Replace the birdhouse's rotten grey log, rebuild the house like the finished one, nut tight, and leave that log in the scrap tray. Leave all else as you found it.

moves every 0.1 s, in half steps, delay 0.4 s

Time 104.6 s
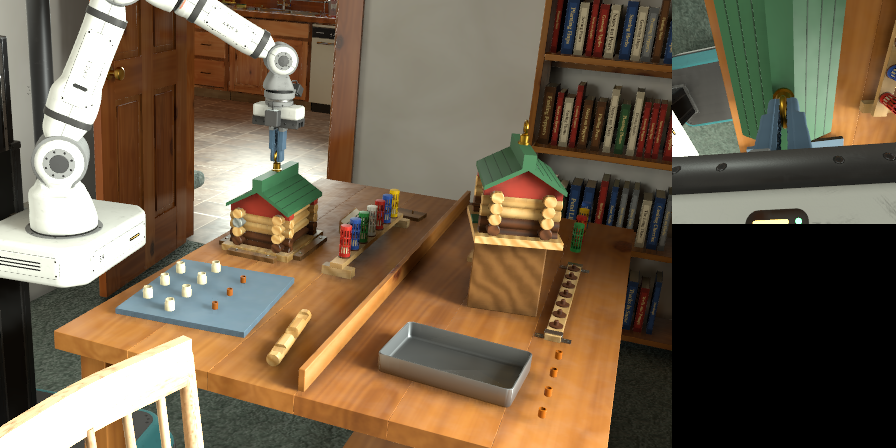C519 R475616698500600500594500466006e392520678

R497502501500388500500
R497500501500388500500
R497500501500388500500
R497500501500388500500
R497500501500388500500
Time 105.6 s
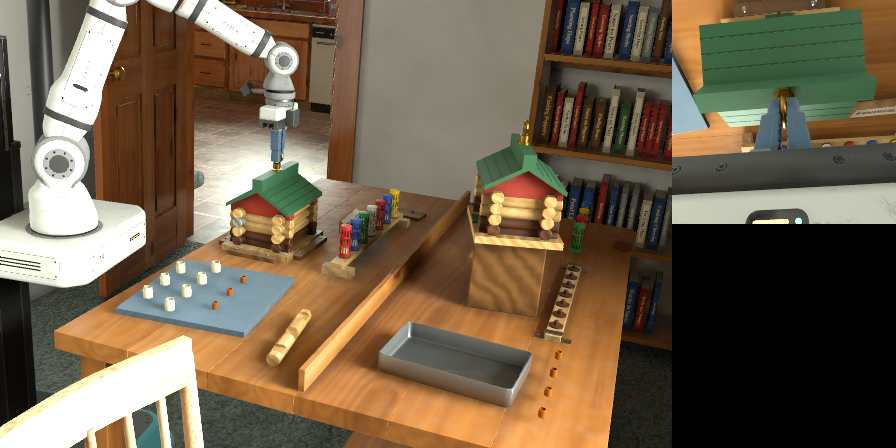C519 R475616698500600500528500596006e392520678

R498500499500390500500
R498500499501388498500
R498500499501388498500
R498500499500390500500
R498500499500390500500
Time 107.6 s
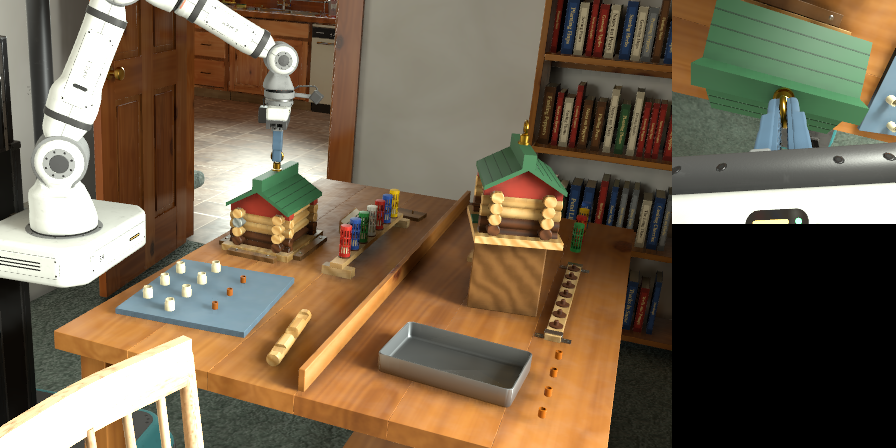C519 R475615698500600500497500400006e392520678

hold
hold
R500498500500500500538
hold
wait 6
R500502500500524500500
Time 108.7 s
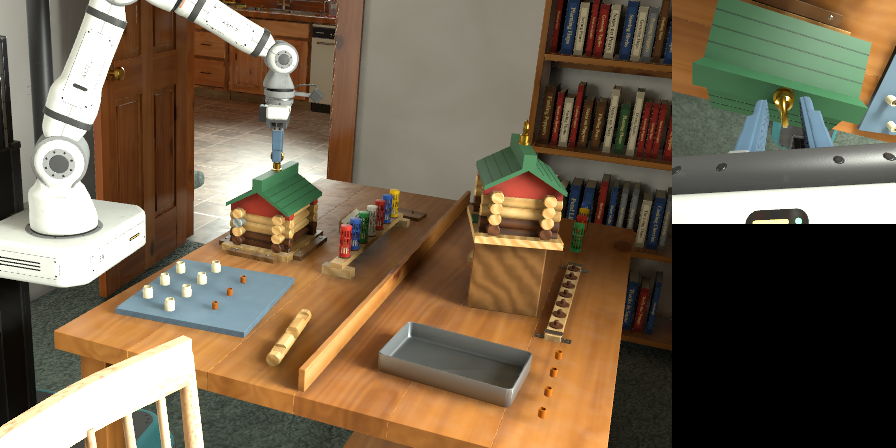C519 R475615698500600500497500400035e392520678

R500502500500568500500
R500502500500602500500
R498502499500616500500
R498502499500616500500
R500502500500616500500
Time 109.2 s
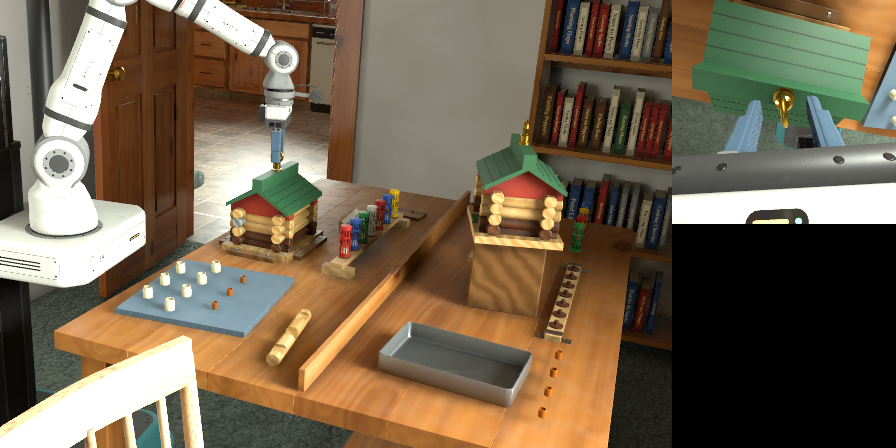C519 R475615698500600500486500401044e392520678

R500502500500618500500
R500502500500618500500
R500502500500618500500
R500502500500616500500
R500502500500616500500
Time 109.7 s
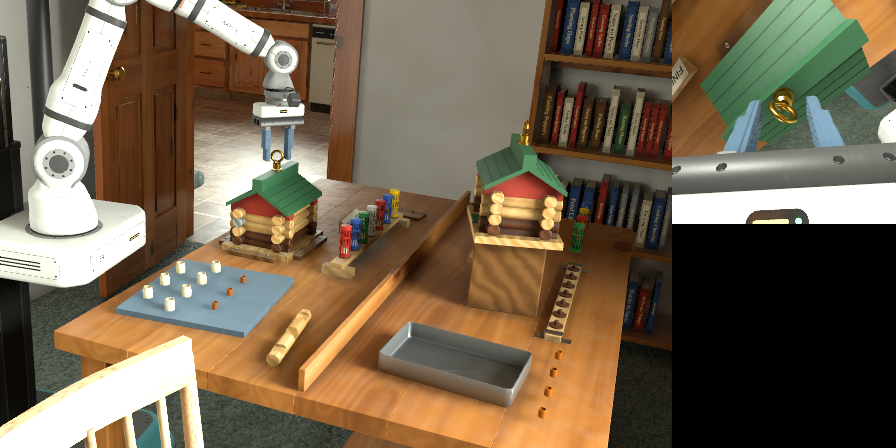C519 R475615698500600500409500458044e392520678

R499502502500616500500
R499502502500618500500
R500502500500618500500
R500502500500618500500
R500502500501616498500
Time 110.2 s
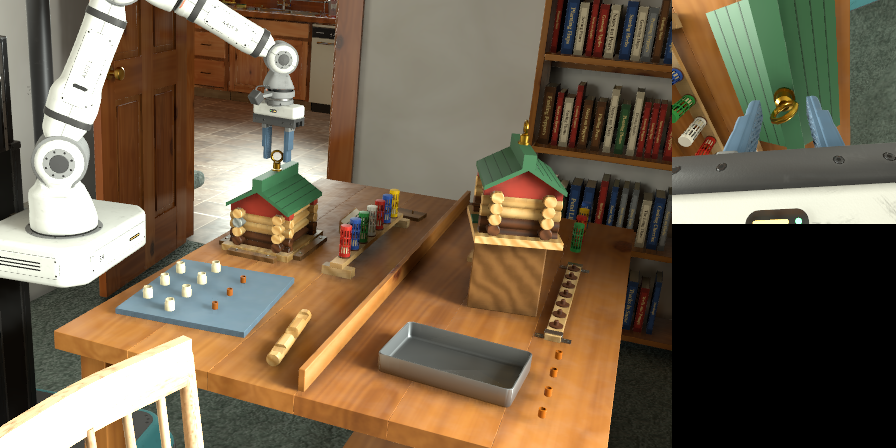C519 R475615698500600500417500556044e392520678

R500502500501616498500
R498502499502618501500
R500502500502618501500
R500502500500618500500
R500502500500616500500
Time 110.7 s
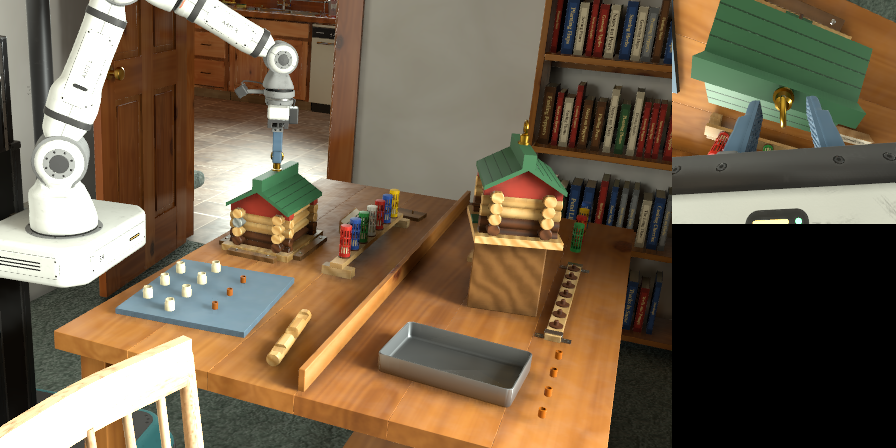C519 R475615698500600500506500600044e392520678

R500502500500616500500
R500502500500618500500
R500502500500618500500
R500502500500616500500
R500502500500616500500
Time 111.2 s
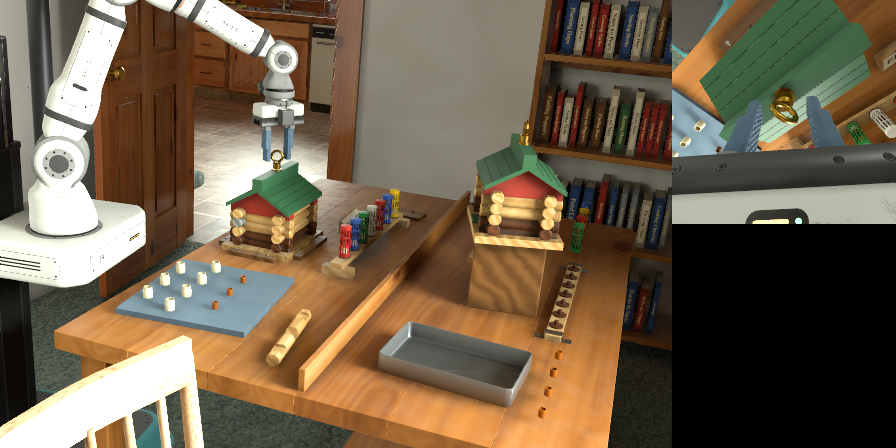C519 R475615698500600500588500547044e392520678

R500502500500618500500
R498502499501618498500
R498502499501592498500
R500502500500548500500
hold
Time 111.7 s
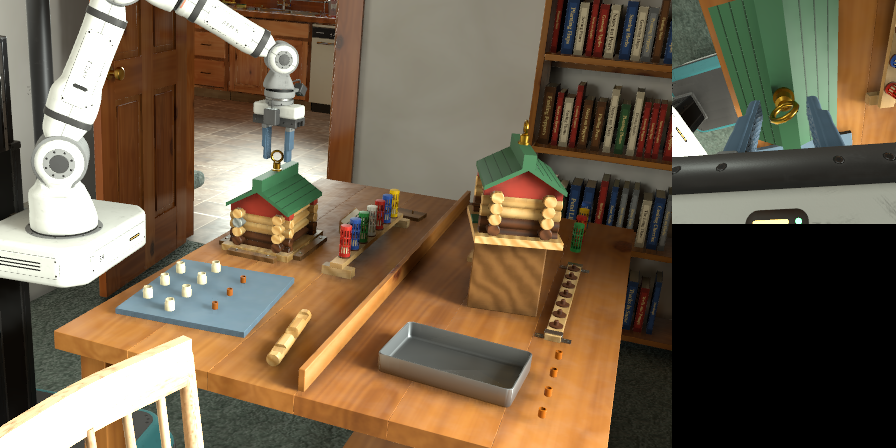C519 R475615698500600500586500448044e392520678

hold
R498502499500500500500
hold
R500502500500500500460
R500502500500500500460
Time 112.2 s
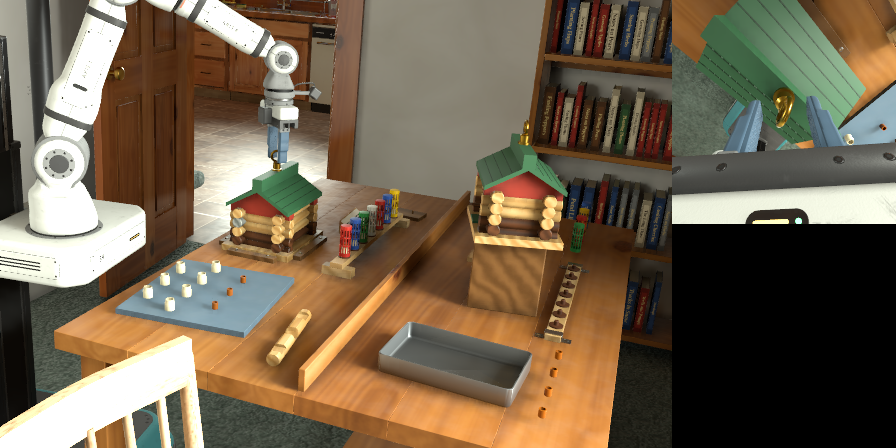C519 R475615698500600500548500412044e392520678

R500502500500500500460
R500502500500500500462
hold
hold
hold
hold
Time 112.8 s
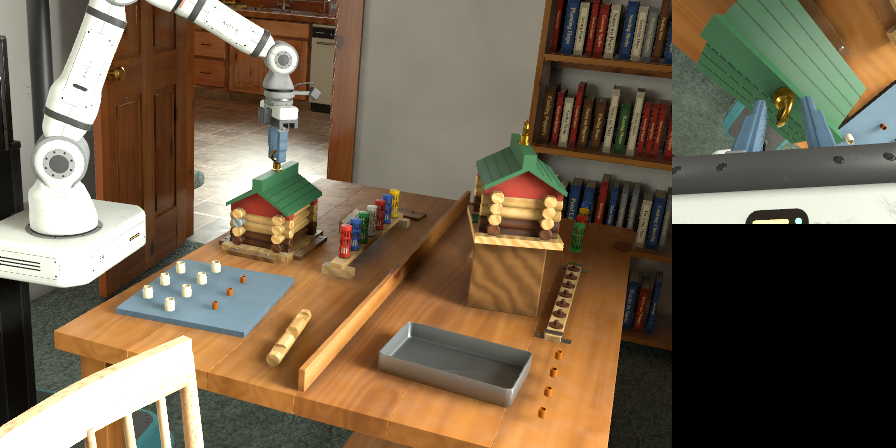C519 R475615698500600500548500412030e392520678

hold
hold
R498502499500476500500
R498502499500432500500
R498502499500398500500
R498502499500384500500
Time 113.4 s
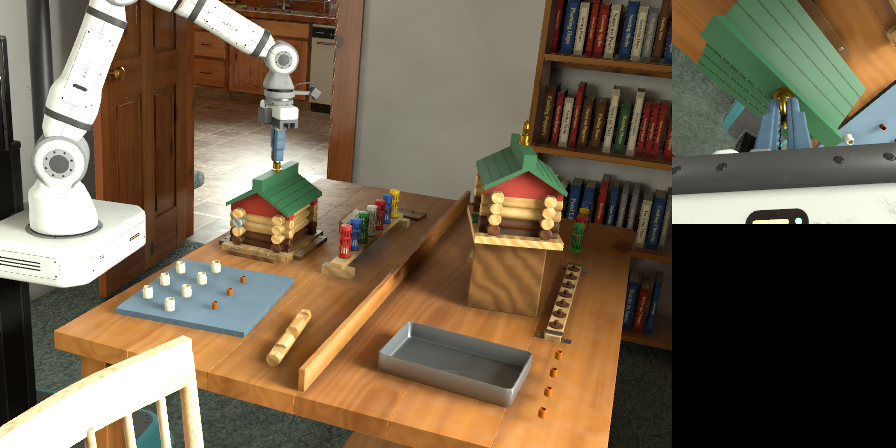C519 R475615698500600500548500412006e392520678

R498502499500382500500
R498502499500382500500
R498502499500382500500
R500502500500382500500
R500502500500382500500
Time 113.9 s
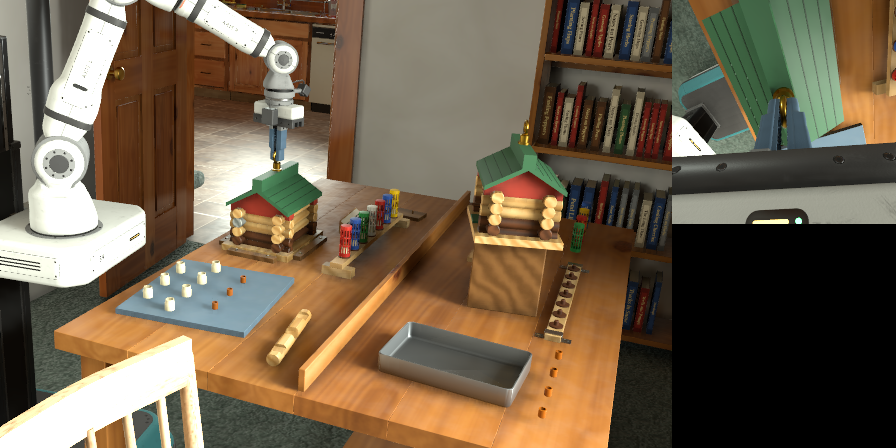C519 R475615698500600500589500455006e392520678

R500502500500382500500
R500502500500382500500
R500502500500382500500
R500502500500382500500
R500502500500382500500
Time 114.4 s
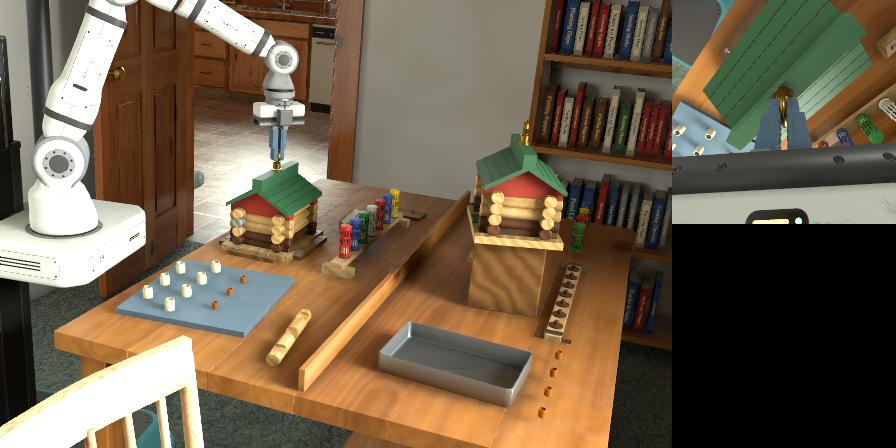C519 R475615698500600500585500553006e392520678

R500502500501384498500
R500502500501384498500
R500502500500382500500
R500502500501382498500
R500500500501382498500
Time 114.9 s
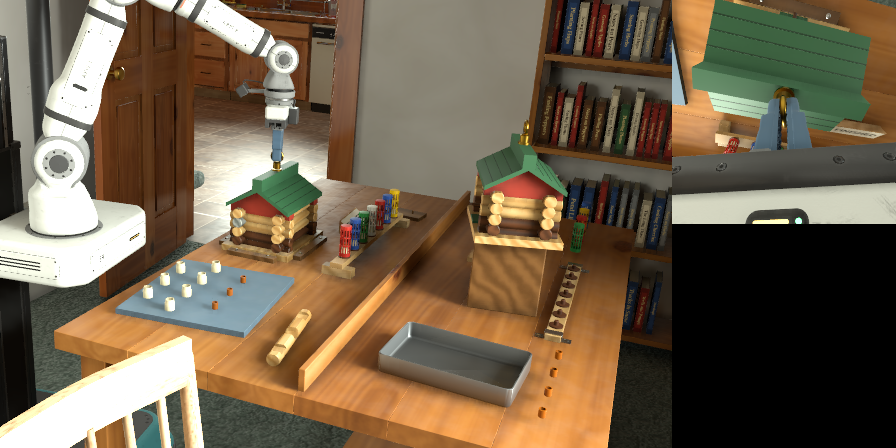C519 R475615698500600500498500600006e392520678

R500500500501384498500
R500500500501384498500
R500500500501382498500
R500500500501382498500
R500500500500382500500
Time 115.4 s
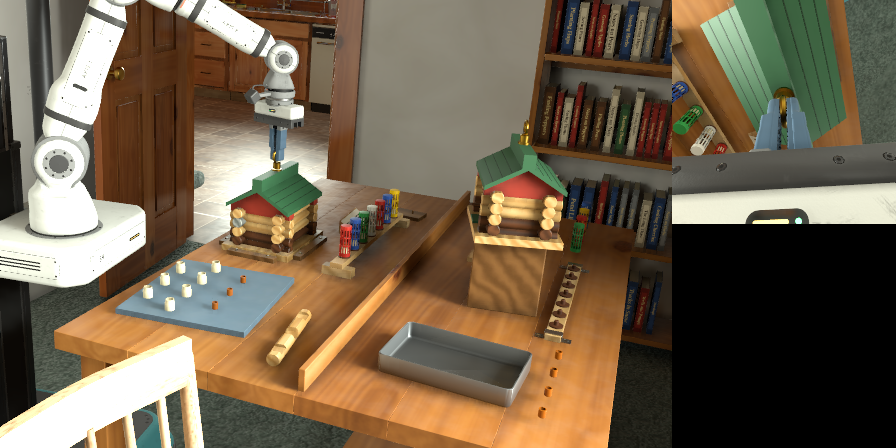C519 R475615698500600500413500550006e392520678

R499500502500382500500
R499500502500382500500
R500500500500384500500
R500500500500384500500
R500500500500408500500
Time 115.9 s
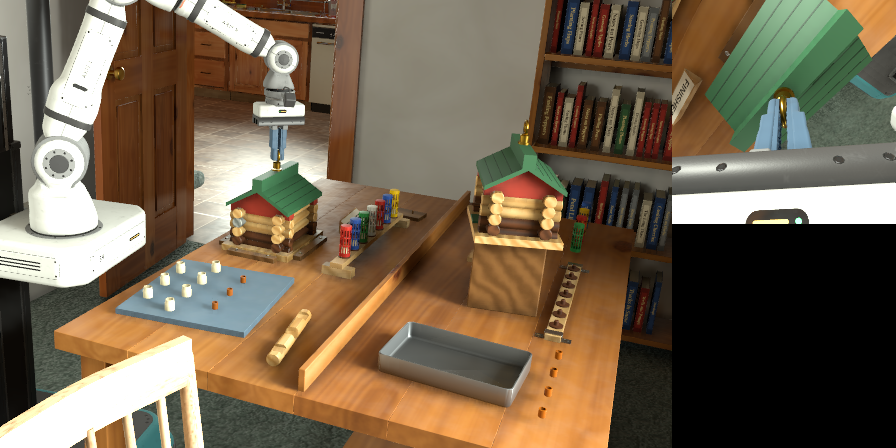C519 R475615698500600500413500451006e392520678

R498500499500450500500
hold
hold
hold
R500500500500500500538
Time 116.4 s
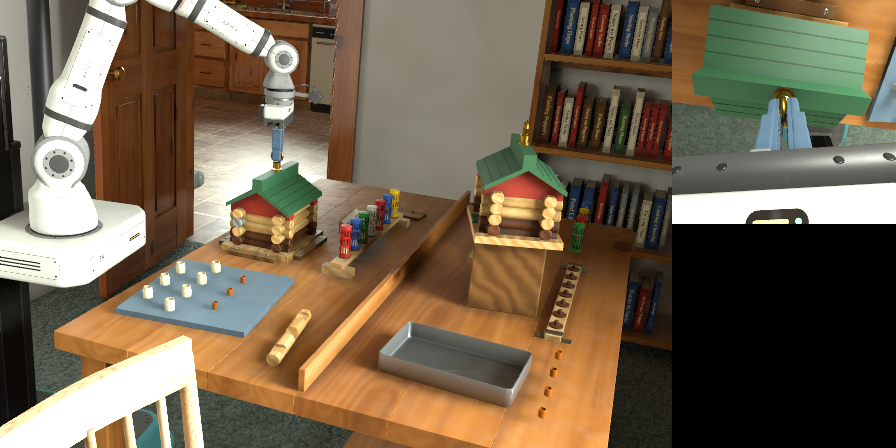C519 R475615698500600500491500400006e392520678

hold
hold
hold
hold
hold
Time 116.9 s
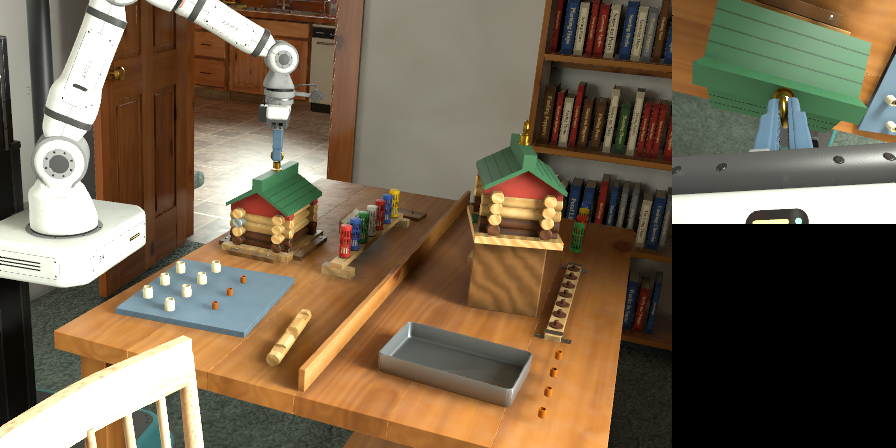C519 R475615698500600500498500400012e392520678

hold
hold
R498502499500524500500
R497502501500568500500
R500502500500604500500
R500502500500616500500
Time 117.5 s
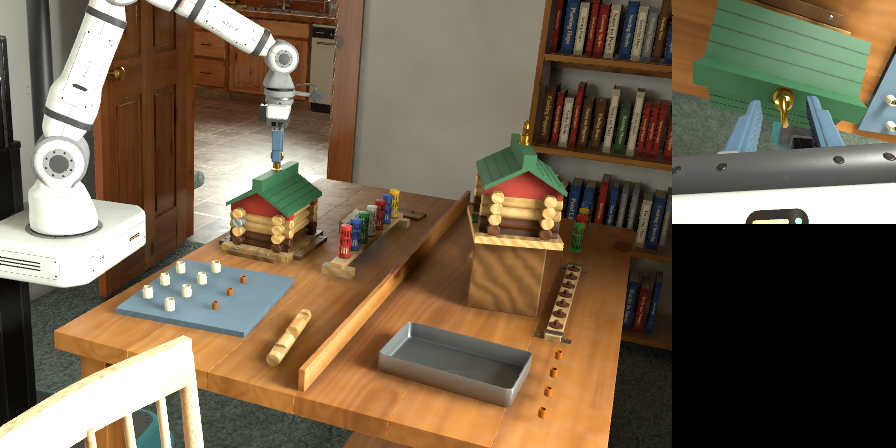C519 R475614698500600500498500400044e392520678

R500504500500616500500
R500502500500616500500
R500502500500618500500
R500502500500618500500
R500502500500618500500
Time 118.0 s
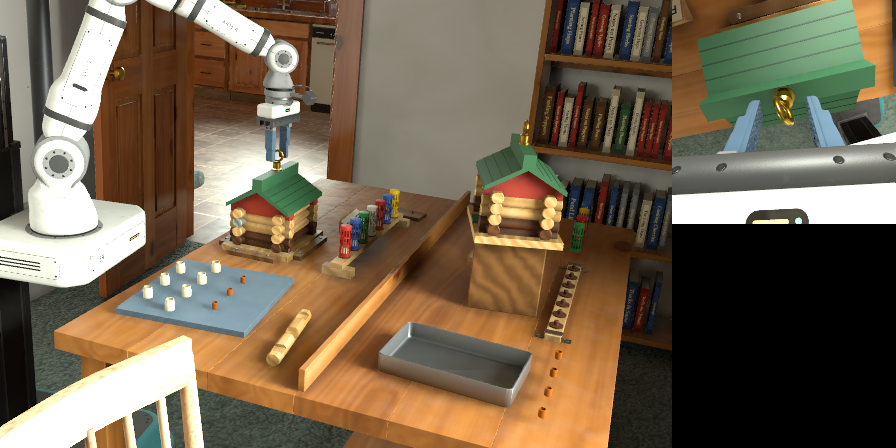C519 R475614698500600500441500419044e392520678

R500502500500616500500
R500502500500616500500
R500502500500618500500
R500502500500618500500
R500502500500616500500
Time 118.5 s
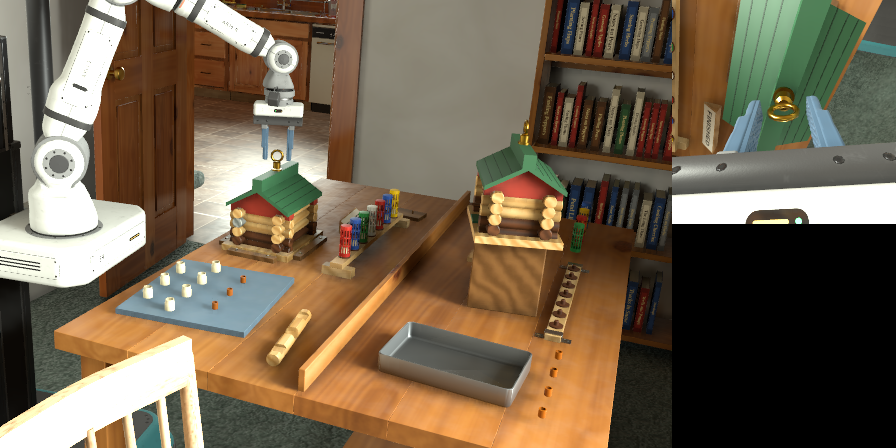C519 R475615698500600500400500509044e392520678

R498502499500616500500
R500502500500618500500
R500502500501618498500
R500502500501618498500
R497502501502616501500
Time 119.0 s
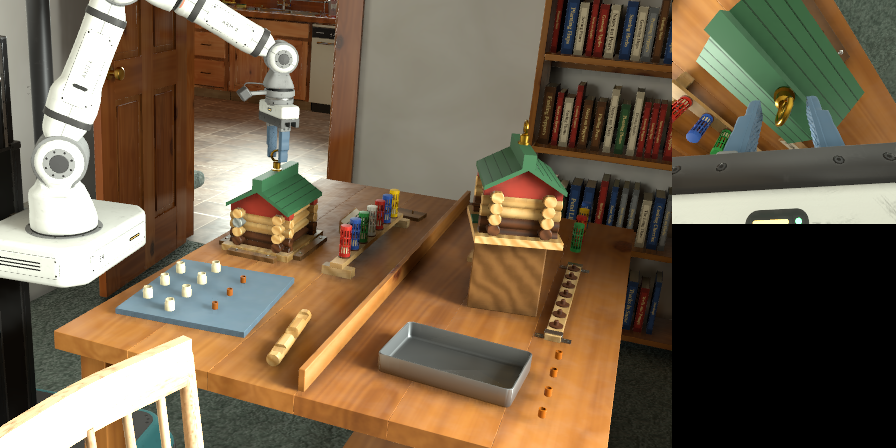C519 R475615698500600500456500590044e392520678

R500502500502616501500
R500502500500616500500
R500502500500618500500
R499502502500618500500
R500502500500618500500
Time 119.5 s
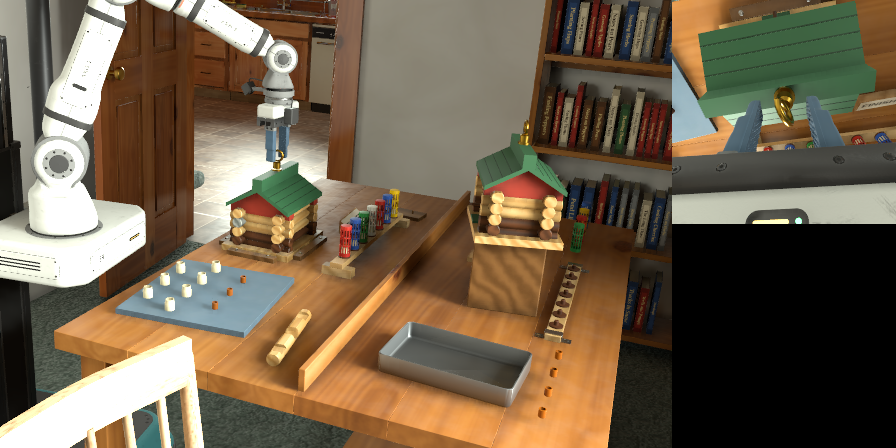C519 R475615698500600500554500584044e392520678

R500502500500616500500
R500502500500616500500
R500502500500618500500
R500502500500618500500
R498502499501592498500
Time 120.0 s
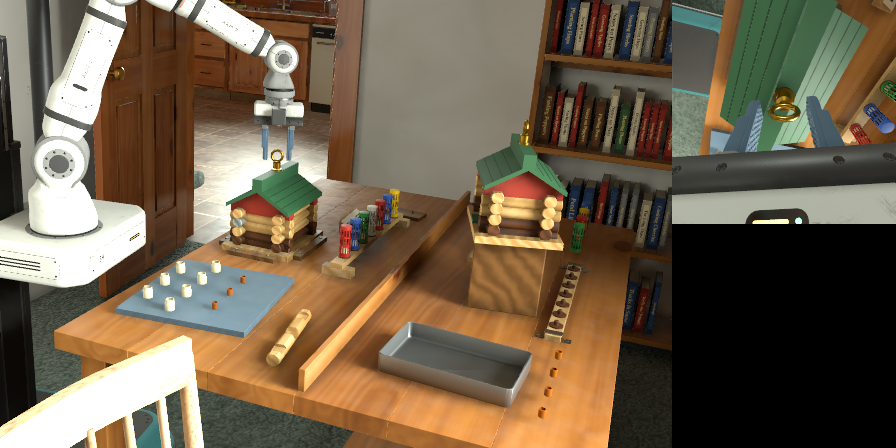C519 R475615698500600500600500497044e392520678

R500502500501548498500
R500502500500514500500
hold
R500502500
R500502500500500500460
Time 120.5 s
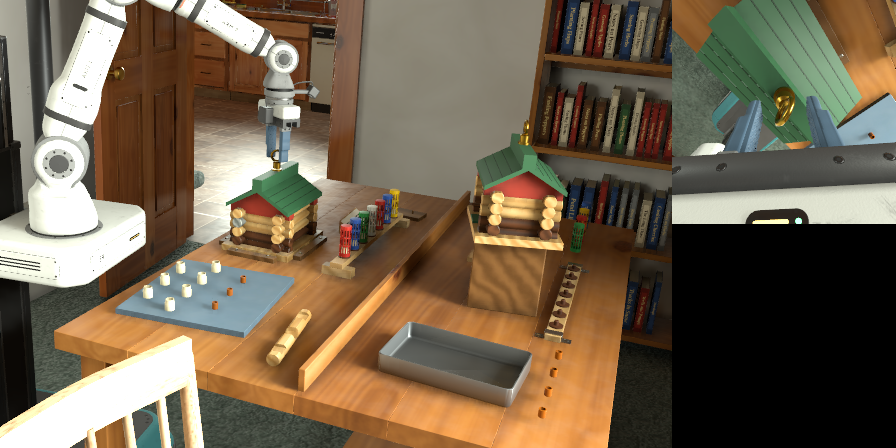C519 R475615698500600500553500415044e392520678

R500502500500500500460
R500502500500500500460
R498502499500500500461
hold
R500502500
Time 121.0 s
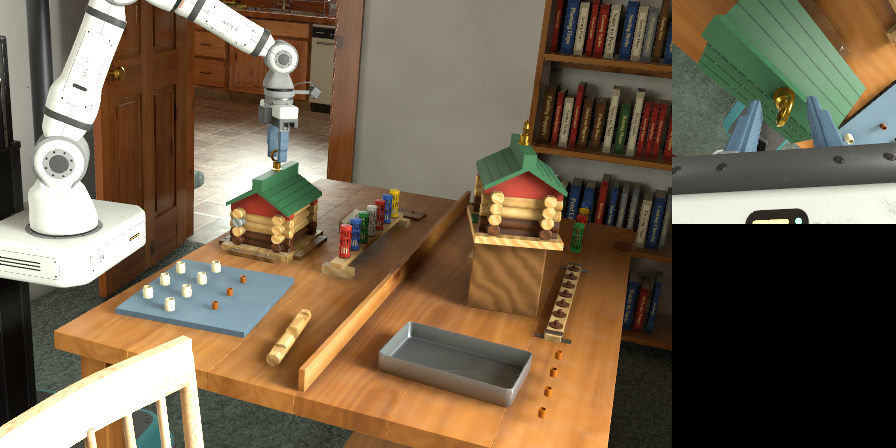C519 R475615698500600500548500412044e392520678

hold
hold
hold
hold
R500502500500476500500
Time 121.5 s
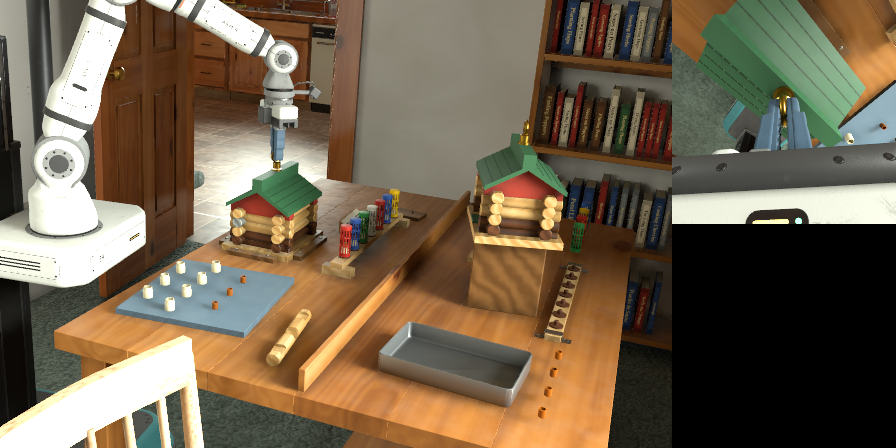C519 R475615698500600500548500412006e392520678

R500502500500432500500
R500502500500396500500
R500502500500384500500
R499502502500384500500
R499502502500384500500
R499500502500382500500
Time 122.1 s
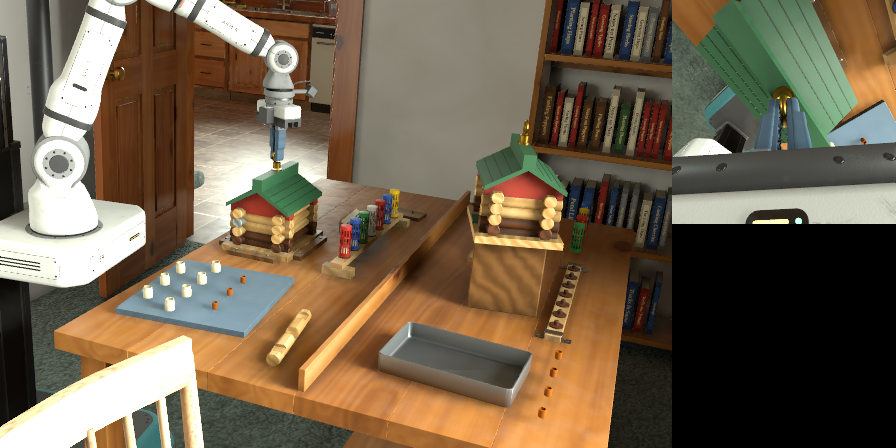C519 R475615698500600500572500430006e392520678

R499500502500382500500
R499500502500382500500
R499500502500382500500
R499500502500382500500
R497500501500384500500
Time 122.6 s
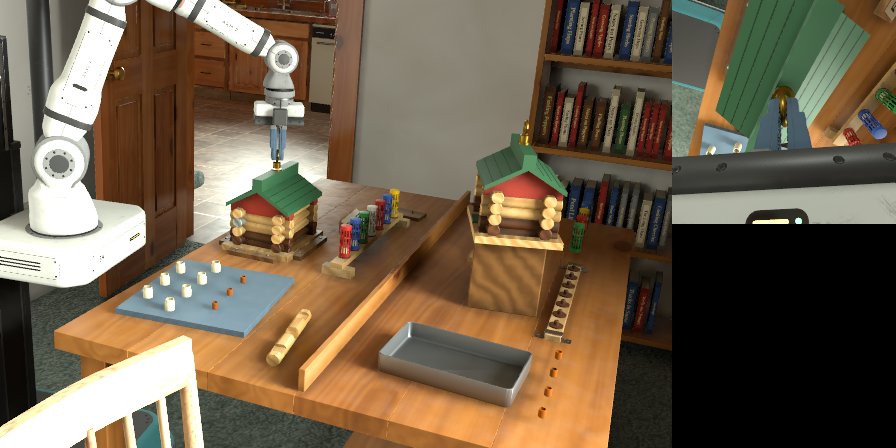C519 R475615698500600500597500525006e392520678

R497500501500384500500
R497500501500382500500
R497500501500382500500
R497500501500382500500
R498500499500382500500
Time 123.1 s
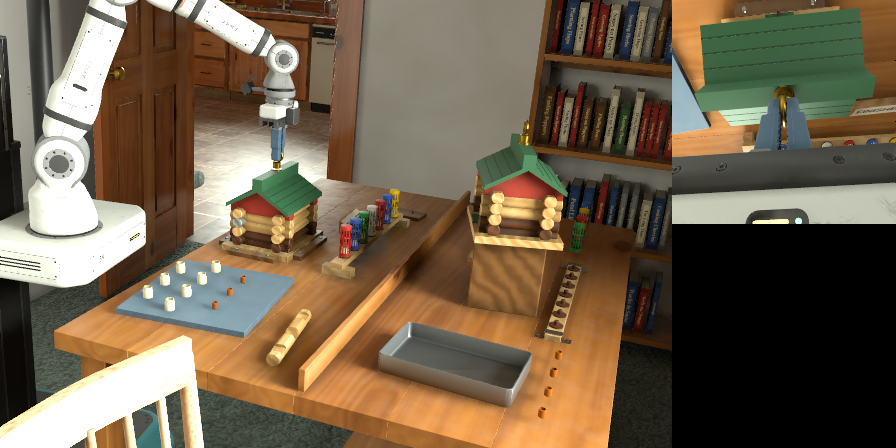C519 R475615698500600500529500596006e392520678

R498500499500382500500
R498500499501384498500
R498500499501384498500
R498500499500382500500
R498500499500382500500
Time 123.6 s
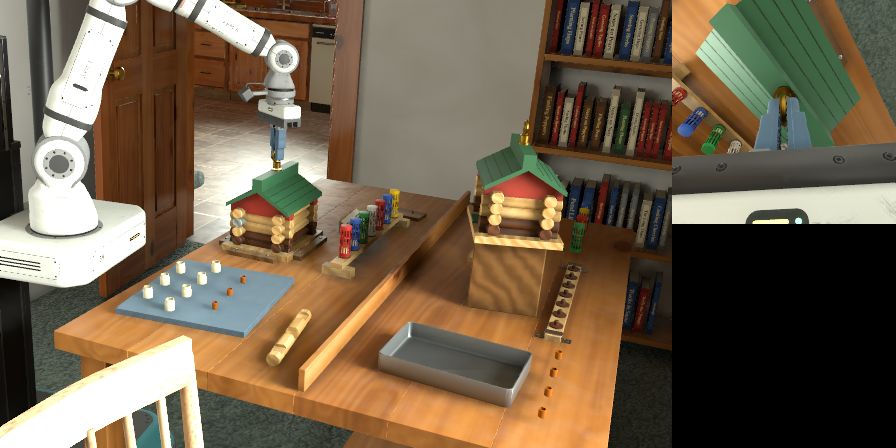C519 R475615698500600500432500574006e392520678

R498500499500382500500
R498500499500384500500
R500500500500384500500
R500500500500382500500
R500500500500382500500
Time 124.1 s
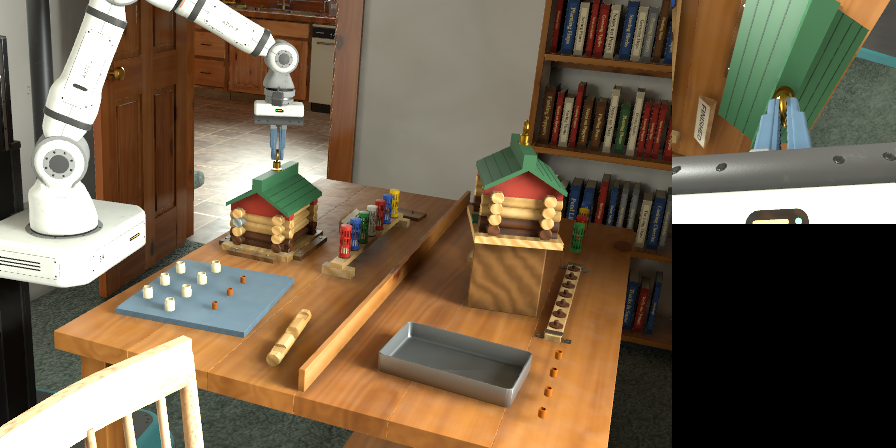C519 R475614698500600500402500480006e392520678

R500500500500382500500
R500500500500408500500
R500500500500450500500
hold
hold
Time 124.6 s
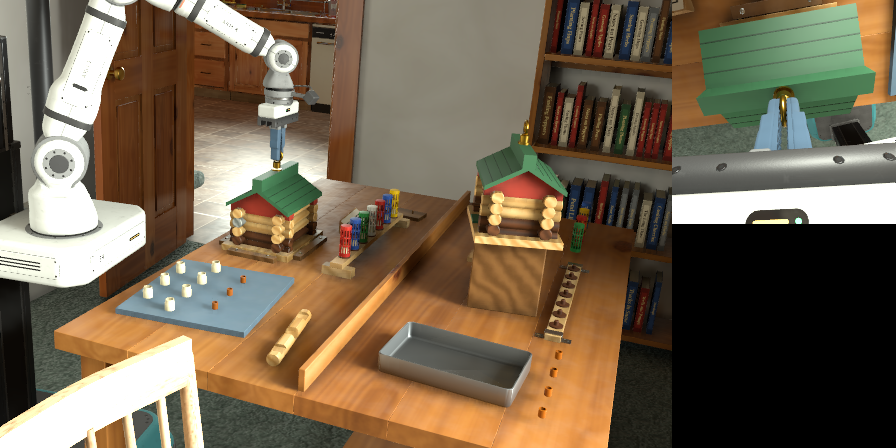C519 R475614698500600500466500406006e392520678

hold
R500500500500500500538
hold
hold
hold
hold
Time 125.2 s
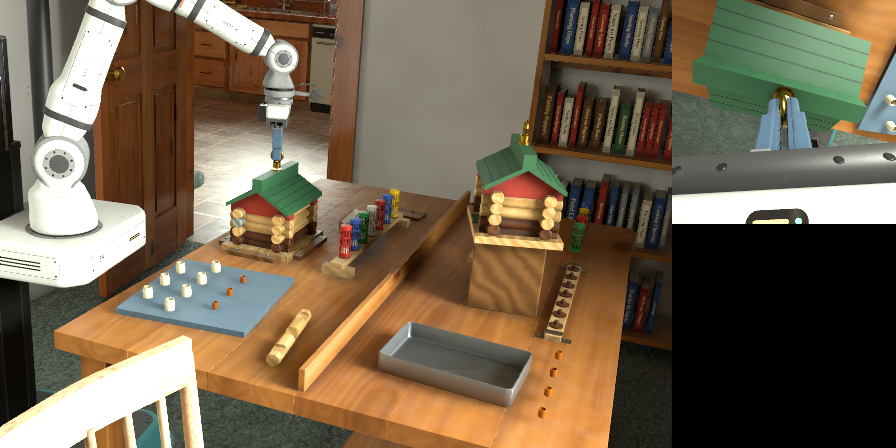C519 R475614698500600500498500400006e392520678

hold
hold
hold
R500502500500526500500
R500502500500570500500
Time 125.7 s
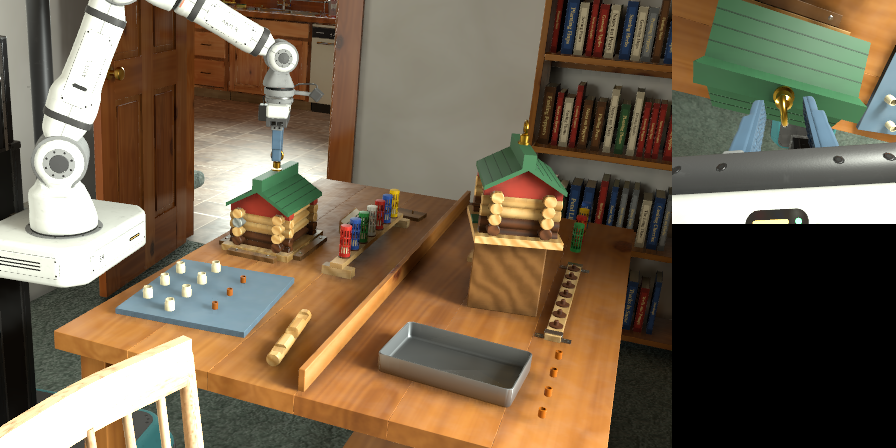C519 R475614698500600500498500400041e392520678

R500502500500602500500
R500502500500614500500
R500502500500616500500
R500502500500618500500
R500504500500618500500
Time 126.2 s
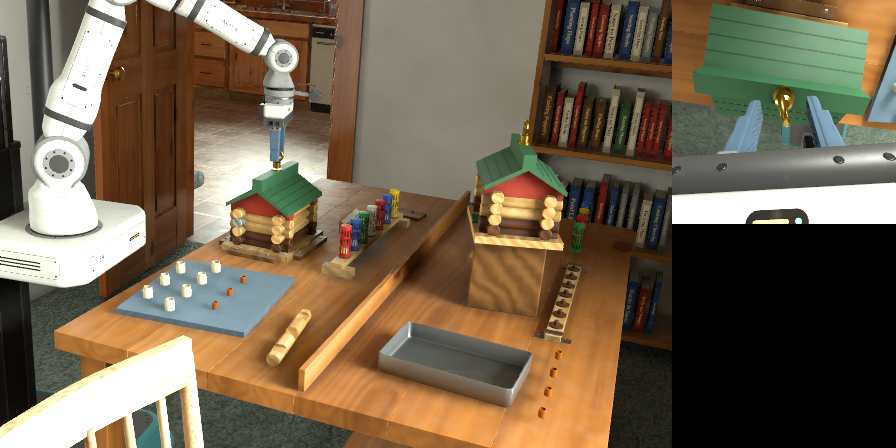C519 R475614698500600500477500403044e392520678

R500504500500618500500
R500502500500616500500
R500502500500616500500
R498502499500618500500
R498502499500618500500
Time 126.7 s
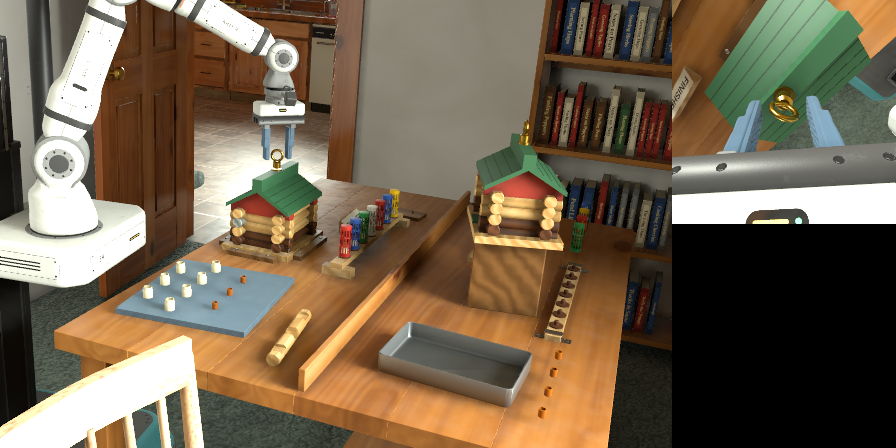C519 R475614698500600500405500468044e392520678

R500502500500618500500
R500502500500616500500
R500502500500616500500
R500502500500616500500
R500502500501618498500
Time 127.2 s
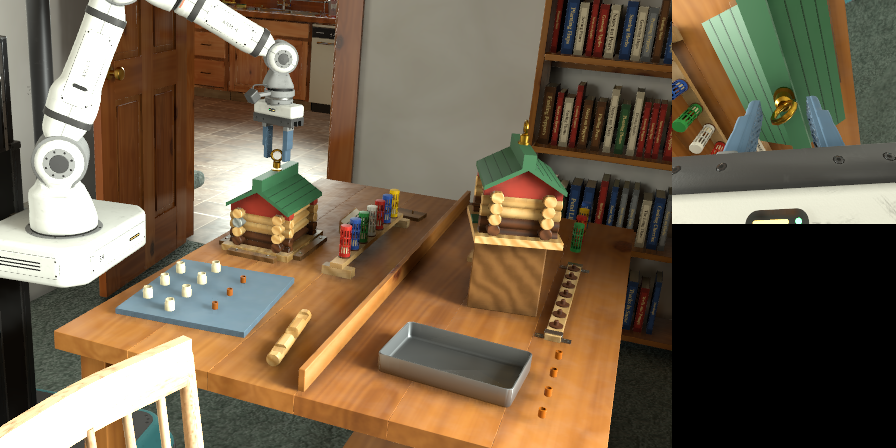C519 R475614698500600500424500565044e392520678

R500502500501618498500
R500502500502618501500
R500502500502616501500
R500504500500616500500
R497502501500618500500
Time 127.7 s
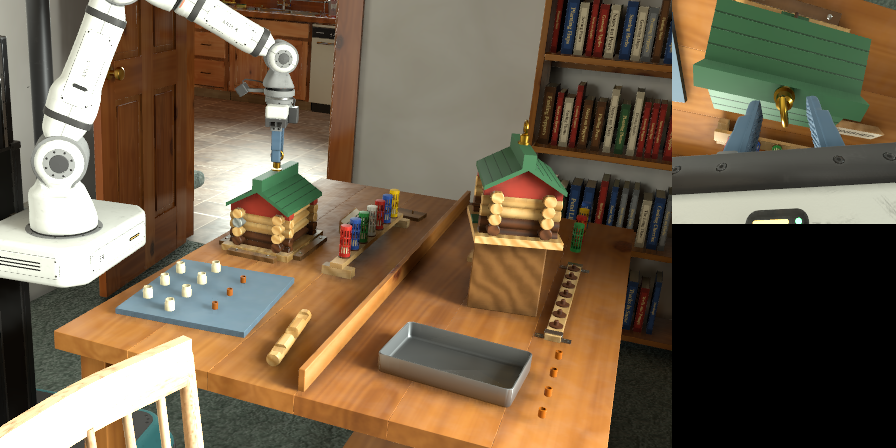C519 R475614698500600500516500599044e392520678

R499502502500618500500
R500502500500618500500
R500502500500616500500
R500502500500616500500
R500502500500616500500
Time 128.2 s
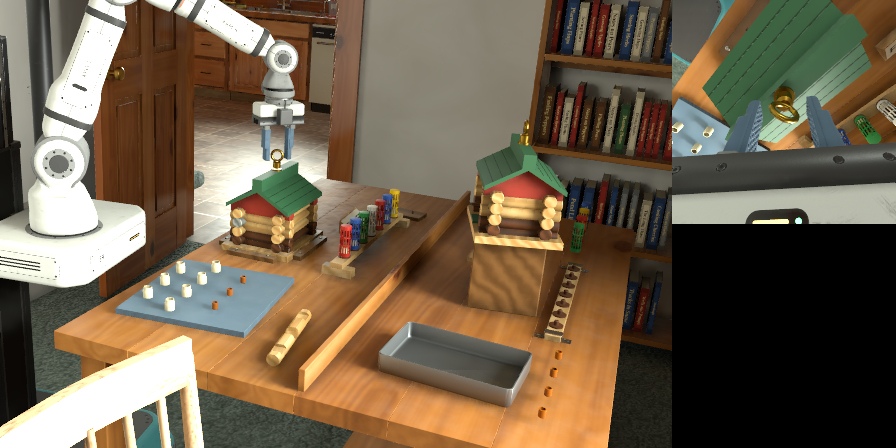C519 R475615698500600500593500537044e392520678

R500502500500618500500
R500502500501594498500
R500502500501550498500
R500502500500514500500
hold
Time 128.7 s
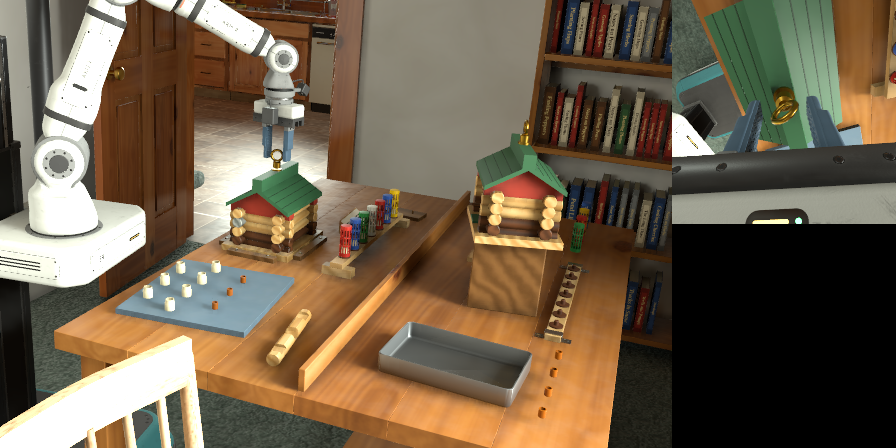C519 R475615698500600500580500440044e392520678

R500502500
R498502499500500500460
R498502499500500500460
R500502500500500500460
R500502500500498500462
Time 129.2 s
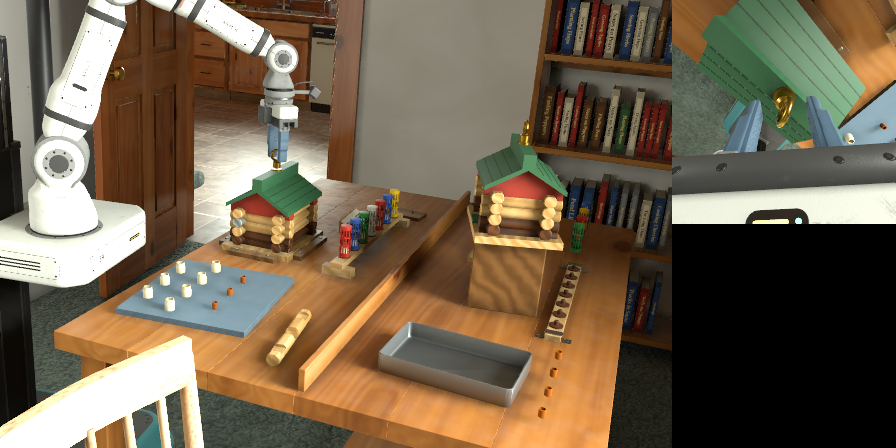C519 R475615698500600500548500412044e392520678

hold
R500502500500500500500
hold
hold
hold
